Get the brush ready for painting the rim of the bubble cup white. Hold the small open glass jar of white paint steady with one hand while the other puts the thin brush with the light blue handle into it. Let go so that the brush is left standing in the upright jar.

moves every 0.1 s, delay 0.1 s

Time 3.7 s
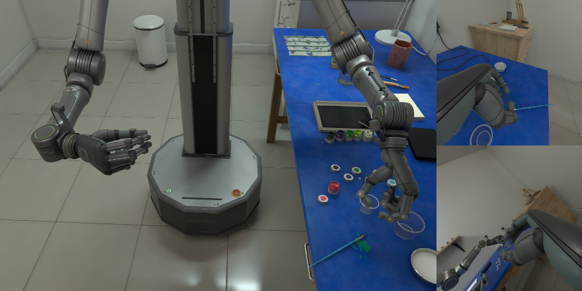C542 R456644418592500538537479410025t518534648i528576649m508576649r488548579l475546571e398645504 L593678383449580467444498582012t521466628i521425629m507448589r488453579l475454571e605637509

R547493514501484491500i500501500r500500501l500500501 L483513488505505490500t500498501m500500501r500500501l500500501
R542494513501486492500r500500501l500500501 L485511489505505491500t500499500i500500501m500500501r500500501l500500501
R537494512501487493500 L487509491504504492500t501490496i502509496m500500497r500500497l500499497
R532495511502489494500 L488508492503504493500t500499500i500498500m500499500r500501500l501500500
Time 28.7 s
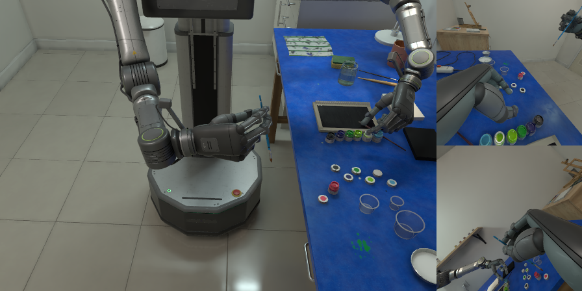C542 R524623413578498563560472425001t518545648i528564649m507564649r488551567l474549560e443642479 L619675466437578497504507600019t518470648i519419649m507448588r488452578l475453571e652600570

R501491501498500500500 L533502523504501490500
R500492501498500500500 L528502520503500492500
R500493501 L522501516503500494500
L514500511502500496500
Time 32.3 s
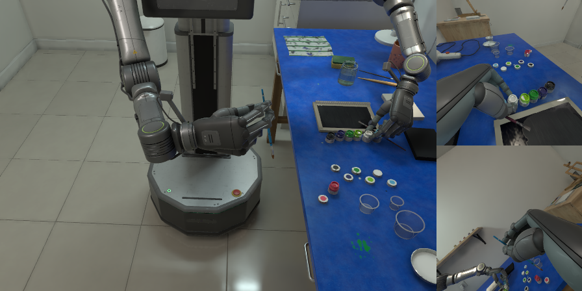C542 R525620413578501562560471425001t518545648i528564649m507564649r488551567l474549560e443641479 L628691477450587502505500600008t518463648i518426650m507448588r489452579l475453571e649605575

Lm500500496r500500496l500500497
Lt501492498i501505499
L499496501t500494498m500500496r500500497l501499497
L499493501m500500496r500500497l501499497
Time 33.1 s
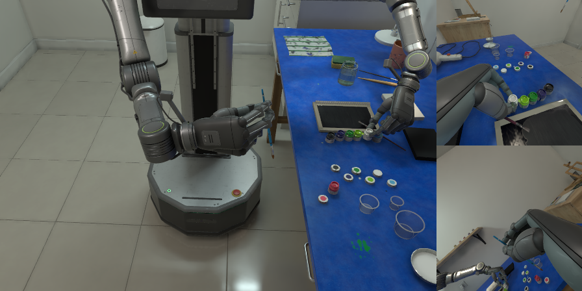C542 R525620413578501562560471425001t518545648i528564649m507564649r488551567l474549560e443641479 L628688477450587502505500600006t517461648i519426649m507447579r489452571l475452564e650602575

L499477501r499498499
L499478501
L499485501
L499491501
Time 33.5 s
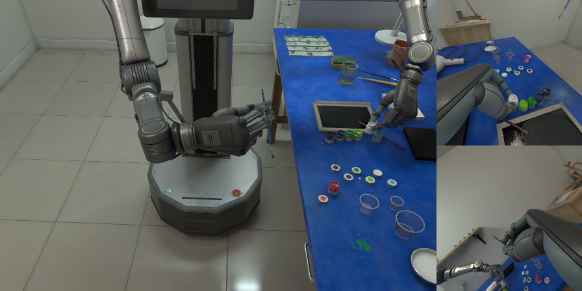C542 R525620413578500562560471425001t518545648i528564649m507564649r488551567l474549560e443641479 L628681477450587502505500600006t518461648i519426649m507447578r488450570l475451563e653592574

hold
hold
hold
hold
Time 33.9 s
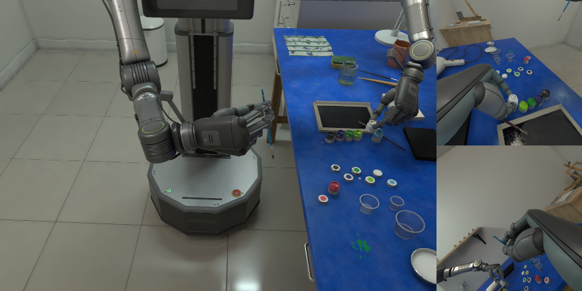C542 R525620413578501562560471425001t518545648i528564649m507564649r488551567l474549560e443642479 L628680477450587502505500600006t518461648i519426649m507447578r488450570l474451563e653590573

hold
hold
hold
hold
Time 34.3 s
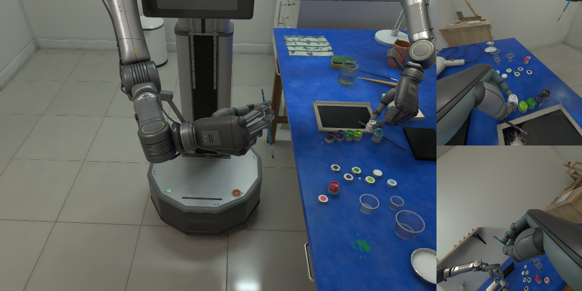C542 R525620413578501562560471425001t518545648i528564649m507564649r488551567l474549560e443642479 L628680477450587502505500600006t518461648i519426649m507447578r488450570l474451563e653590573

hold
L495492497500501500500
L490486492t502494499r500500499
L482483484500503500500
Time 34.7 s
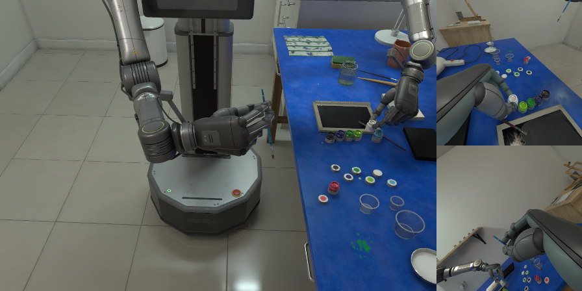C542 R525620413578501562560471425001t518545648i528564649m507564649r488551567l474549560e443642479 L627679477450587503505500600006t518461648i519426649m507447578r488450570l474451563e654589573

L475484478500504500500
L467487471500505500500
L461489465500506500500
L456490460500506499500
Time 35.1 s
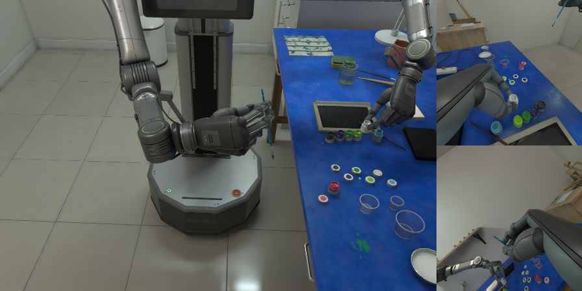C542 R525620413578501562560471425001t518545648i528564649m507564649r488551567l474549560e443642479 L619675469450586505510500599006t519461648i519426649m507447578r488450569l474451563e654591569

L452490456500507499500m500500499
L450489455499507500500t501493498i500507498m500500498r500499499l500499499
L449489454499507500500t501491497i500508497m500499498r500499498
L449489454499507500500t501490497i501509497m500499498l500499498
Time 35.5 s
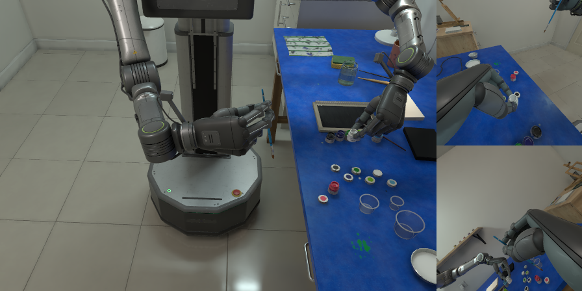C542 R525620413578501562560471425001t518545648i528564649m507564649r488551567l474549560e444642479 L603672454451586510518500598005t519460648i518426649m507447577r488449569l474451562e650608559

L449489453500507500500t501489497i501511497
L449489453500507500500t502488497i502512497m500500499
L449489454500508500500r500499499
L449489454499508499500t501488496i502512496
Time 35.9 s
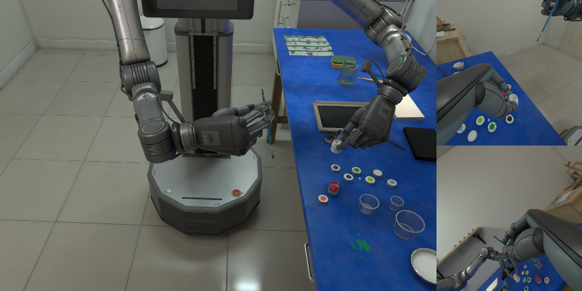C542 R525620413578501562560471425001t518545648i528564649m507564649r488551567l474549560e444642479 L586669439451586514527499596004t519459648i518427649m507446575r488449567l474450561e640628541

L449489454499508499500t501487496i502512496
L449489455499507499500
L451489457500507500500
L454490460500506500500
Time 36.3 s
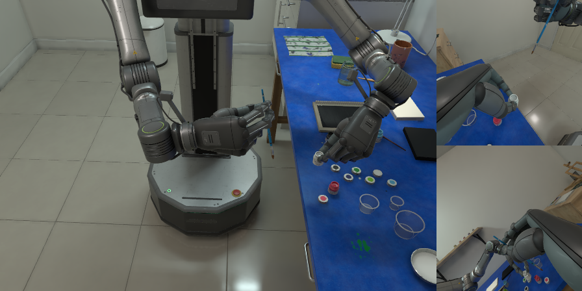C542 R525620413578501562560471425001t518545648i528564649m507564649r488551567l474549560e444642479 L569666423453587518535500594004t519459648i519428649m507447575r488448567l474450561e625641520

L457491463500506500500
L460492467499505500500
L462492471499505500500
L463493477499504500500
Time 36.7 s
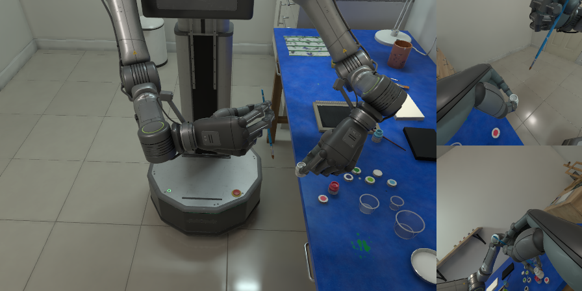C542 R525620413578501562560471425001t518545648i528564649m507564649r488551567l474549560e444642479 L554663411454586522542500591004t519459648i519428649m507447575r488448567l474450561e609646502

L465493483499504499500t500490497i501510497m500500499
L468495489t500491498i501509498
L471495495499502500500t500495499i500505499
L475497501500501500500m500500502r500501501l501501501
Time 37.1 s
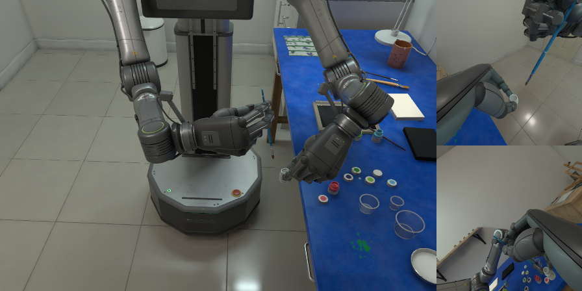C542 R525620413578501562560471425001t518545648i528564649m507564649r488551567l474549560e444642479 L543662405456587523546500589005t518460648i518427649m507447574r488448567l474450561e597648492

L480497504
L487498504m500500502r500501501l501501502
hold
hold
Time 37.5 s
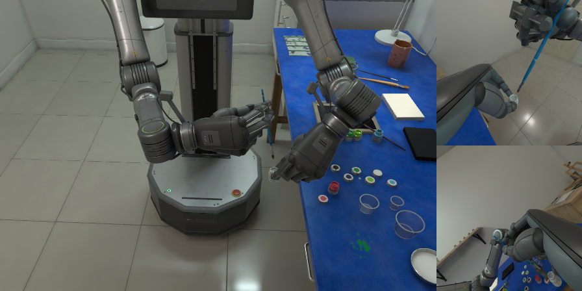C542 R525620413578501562560471425001t518545648i528564649m507564649r488551567l474549560e444642479 L537661405456587523546500589005t518460648i518427649m508447576r488450568l475451562e592650490

hold
hold
hold
hold
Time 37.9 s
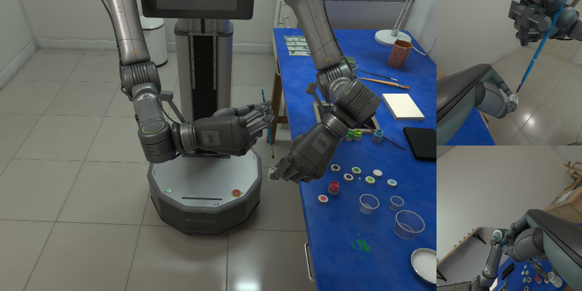C542 R525620413578501562560471425001t518545648i528564649m507564649r488551567l474549560e444642479 L537662405456587524546500589005t518460648i518427649m508447576r488450568l475451562e592650490

hold
hold
hold
R497503502498500499500
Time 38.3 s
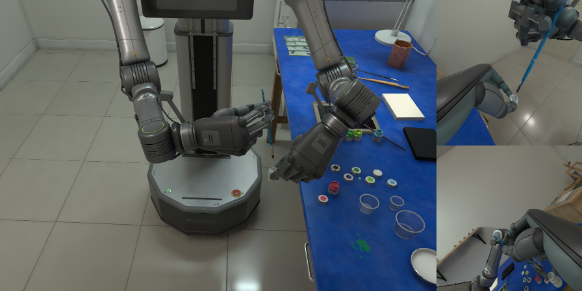C542 R525620413578501562560471425001t518545648i528564649m507564649r488551567l474549560e444642479 L537662405456586524546500589005t518460648i518427649m508447576r488450568l475451562e592650490

R495507503497500497500 L499498501
R493512503496500496500
R493515503496500495500
R496516501
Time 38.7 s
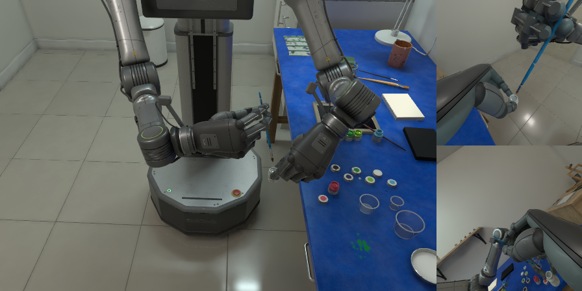C542 R524623414578500562559466426001t518545648i528564649m507564649r488551567l474549560e443642479 L537661405456586524546500589005t518460648i518427649m508447576r488450568l475451562e592650490

R499517500498500498500
R501516499499500499500
R502516499499500499500
R501515500498500498500
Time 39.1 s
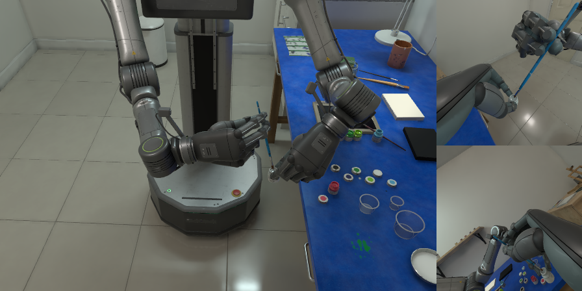C542 R523629413578499562558463427001t518545648i528564649m507564649r488551567l474549560e443642479 L537661405456587523546500589005t518460648i518427649m508447576r488450568l475451562e592650490

R499514502497500497500
R496512504496500495500
R494510505495500494500
R493508505496500494500
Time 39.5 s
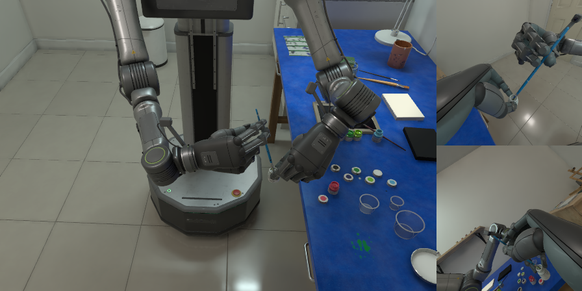C542 R523634413578498562556458428001t518545648i528564649m507564649r488551567l474549560e443641478 L537661405456587523546500589005t518460648i518427649m508447576r488450568l475451562e592650490

R494506505496500495500
hold
hold
hold
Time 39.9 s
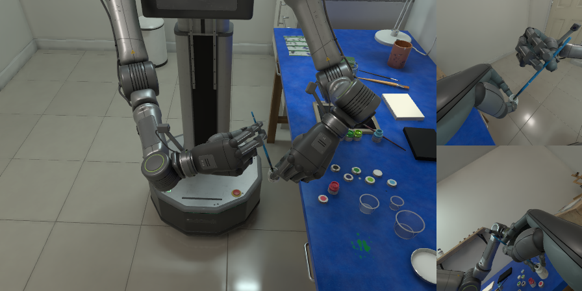C542 R522636414578496562553453430001t518545648i528564649m507564649r488551567l474549560e443640477 L537661405456587524546500589005t518460648i518427649m508447576r488450568l475451562e592650490

hold
hold
hold
hold
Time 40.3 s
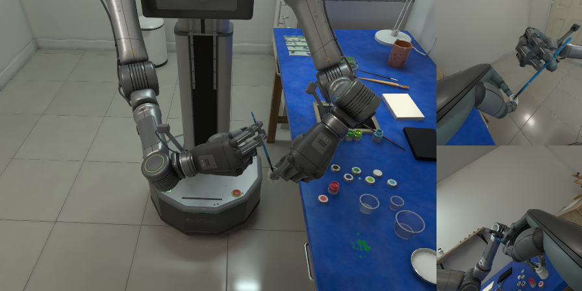C542 R522636414578497562554452430001t518545648i528564649m507564649r488551567l474549560e443640477 L537661405456586524546500589005t518460648i518427649m508447576r488450568l475451562e592650490

hold
Rt500503499i500498499m500498499
Rt499500500i500499500m500499500
Rt500499500i500501500m500501500
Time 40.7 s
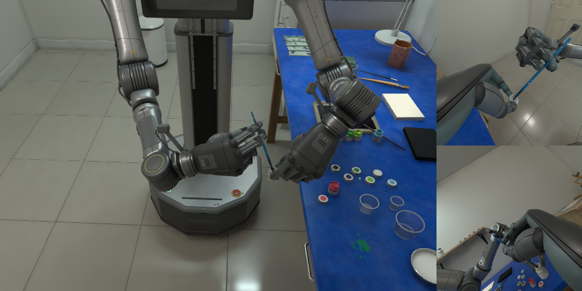C542 R522636414578497562554453430001t518544648i528564649m507564649r488551567l474549560e443640477 L537661405456586524546500589005t518460648i518427649m508447576r488450568l475451562e592650490

hold
Rt500499500i500502500m500502500
Ri500502500m500502500
Rt500495500i500505500m500505500r500500501l500500501
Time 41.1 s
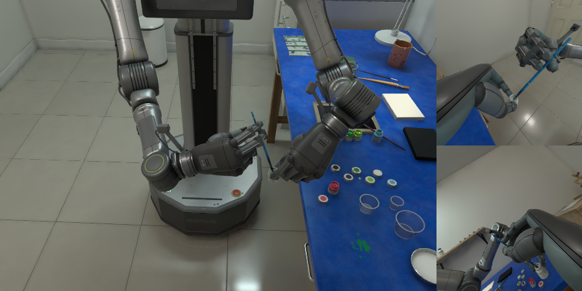C542 R522636414578497562554453430005t518543648i528565649m507565649r488551567l474549560e443640477 L537661405456586524546500589005t518460648i518427649m508447576r488450568l475451562e592650490

Rt500492500i500510500m500510500r500497503l500499502
Rt500489500i500512500m500512500r500498507l501498506
Rt500490500i500511500m500511500r500499505l501499504
Ri500507500m500507500r500500503l501497504
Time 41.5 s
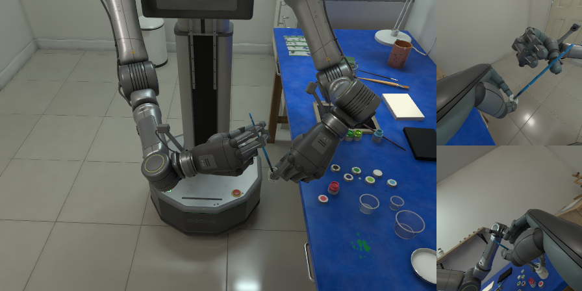C542 R522636414578497562554453430025t518533648i528576649m507577649r488548572l474548565e443640477 L537661405456586524546500589005t518460648i518427649m508447576r488450568l475451562e592650490

Rt500498500r500500502l501498504
Rr500500502
Rr500500502
Rr500500502l500501502
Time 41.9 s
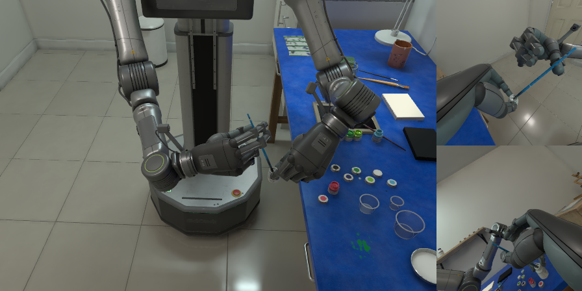C542 R522636414578497562554453430034t517529648i528581649m507582649r488548575l475546569e443640477 L537661405456586524546500589005t518460648i518427649m508447576r488450568l475451562e592650490

Rr500500502
Rr500500502
Rr500500502
hold
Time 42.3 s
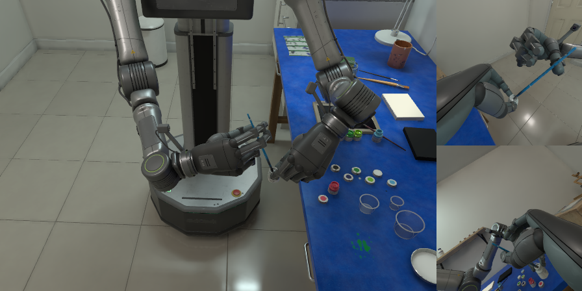C542 R522636414578497562554453430034t517530648i528581649m507582649r488548577l475546571e443640477 L537661405456586524546500589005t518460648i518427649m508447576r488450568l475451562e592650490

hold
hold
R496500503
R493502505
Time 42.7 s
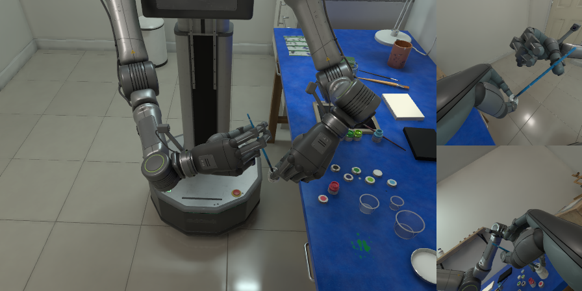C542 R522636414578497562554452430034t517530648i528581649m507582649r488548578l475546571e443640477 L537661405456586524546500589005t518460648i518427649m508447576r488450568l475451562e592650490

R489504506
R487505507
R485506508
R486506508
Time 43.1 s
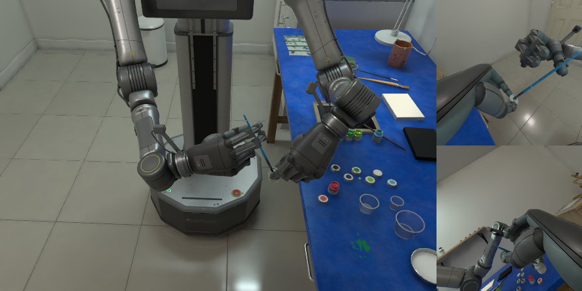C542 R518638416578497562554453430034t517530648i528581649m507582649r488548578l475546571e440643479 L537661405456586524546500589005t518460648i518427649m508447576r488450568l475451562e592650490

R490504506
R494501504
hold
hold
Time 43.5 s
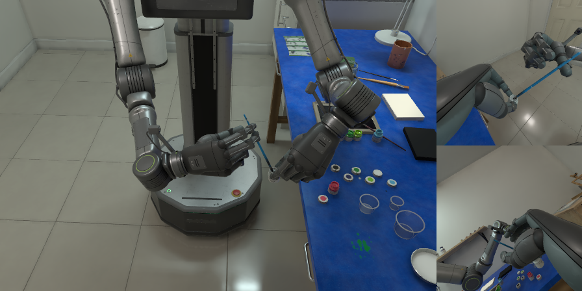C542 R516639417578497562554453430034t517530648i528581649m507582649r488548578l475546571e439645481 L537661405456586524546500589005t518460648i518427649m508447576r488450568l475451562e592650490

hold
R490499495
R480499488 L500499502
R469499485 L505500506
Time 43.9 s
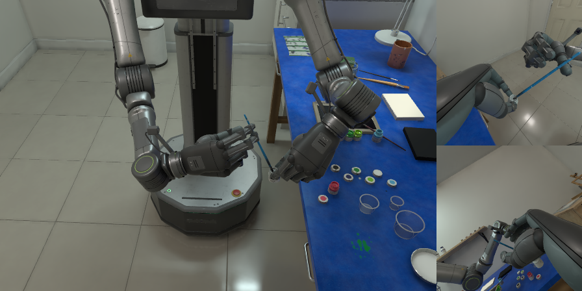C542 R514639416578497562554452430034t517530648i528581649m507582649r488548578l475546571e439645481 L537661406456586523546500589005t518460648i518427649m508447576r488450568l475451562e592650490

R461500487 L511501510500499500500
R458500495 L518501516500497500500
R459499502 L524502521500496501500
R463498506 L530502526500496501500
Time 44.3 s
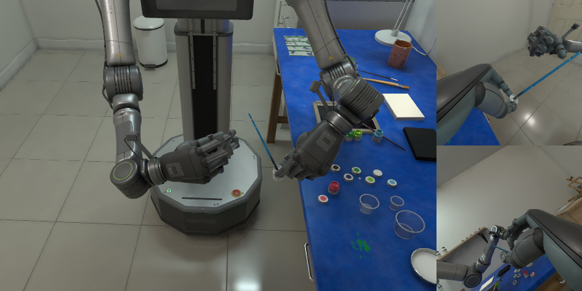C542 R502640412578497562554453430034t517530648i528581649m507582649r488548578l475546571e431643476 L541662409455587523545500589005t518460648i518427649m508447576r488450568l475451562e595650493

R467499508 L535504530500495501500
R471499507 L540505534500495501500
R476499506 L544506538501494501500
R484499504 L548506541501494501500t501494498i501506498m500500501r499500501
